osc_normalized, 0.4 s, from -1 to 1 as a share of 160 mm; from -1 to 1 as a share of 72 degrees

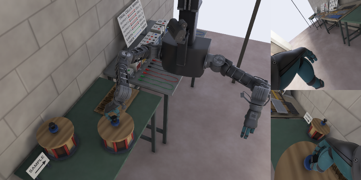R 697 -254 242, -5 12 -99, 38 -92 -13, 28, tips 16 25 124, 25 67 125, 6 68 125, -10 40 58. L 547 488 283, -3 2 -100, -100 4 3, 71, tips 15 -4 124, 24 -90 125, 6 -89 125, -10 -41 66. Base. Camera 1488 306 1434, -63 -32 -71, -39 92 -6

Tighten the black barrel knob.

[-0.008, -0.001, 0.000, -0.001, 0.000, -0.313, 0.73, 0.000, 0.000, 0.000, 0.000, 0.000, 0.000, 0.000, 0.000, 0.000, 0.000, 0.006, -0.009, 0.000, 0.000, 0.000, 0.000, 0.000, 0.000, -0.47, 0.000, 0.000, 0.000, 0.000, 0.000, 0.000, 0.000, 0.000, 0.000, 0.000, 0.000, 0.000, 0.000, 0.000, 0.000]
